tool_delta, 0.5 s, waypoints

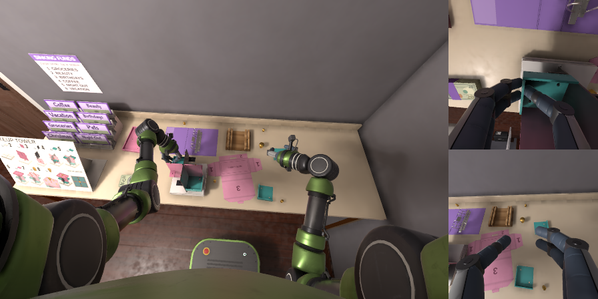R 233 704 405, -1 71 71, 100 -1 1, 39, tips 0 -29 146, 12 28 147, -12 28 147. L -266 899 453, -3 99 -13, 100 2 -8, 0, tips 0 8 145, 12 -8 146, -12 -8 146. Base. Camera 1006, 0 87 50, 100 0 0

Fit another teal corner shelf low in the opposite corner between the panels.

R500500500500500500499t500500500i500500500m500500500 L498500512498501499500t500487494i500511496m500510495 B500500500
